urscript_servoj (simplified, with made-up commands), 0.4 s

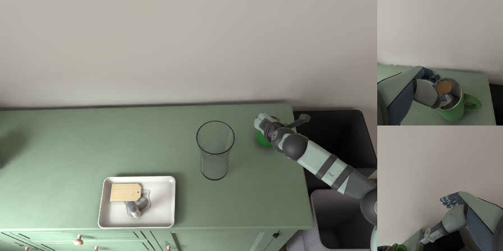R joints 135 32 20 135 -46 57 12, 519 -63 184, 50 86 1, 86 -50 -7, 81, tips 13 -10 103, 18 89 104, 3 90 105, -11 90 102. L joints 115 -5 -66 64 -51 5 82, 691 382 104, 36 -37 -86, -71 -71 0, 23, tips 13 -18 105, 20 -55 105, 5 -54 105, -8 -36 47. Torso joints 598. Camera 126 600 1050, 51 5 -86, 0 -100 -5
right: servoj([2.3615, 0.5509, 0.3498, 2.3480, -0.7947, 0.9962, 0.2103])
right: rq_move(0)
right: set_thumb([0.013, -0.010, 0.103])
right: set_index([0.018, 0.089, 0.104])
right: set_middle([0.003, 0.090, 0.105])
right: set_ring([-0.011, 0.090, 0.102])
left: servoj([2.0078, -0.0870, -1.1472, 1.1241, -0.8903, 0.0844, 1.4256])
left: rq_move(181)
left: set_thumb([0.013, -0.018, 0.105])
left: set_index([0.020, -0.055, 0.105])
left: set_middle([0.005, -0.054, 0.105])
left: set_ring([-0.008, -0.036, 0.047])
set_torso([0.598])

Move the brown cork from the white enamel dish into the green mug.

left: servoj([2.0055, -0.0865, -1.1455, 1.1271, -0.8884, 0.0887, 1.4232])
left: rq_move(163)
left: set_thumb([0.013, -0.015, 0.105])
left: set_index([0.020, -0.058, 0.106])
left: set_middle([0.005, -0.058, 0.105])
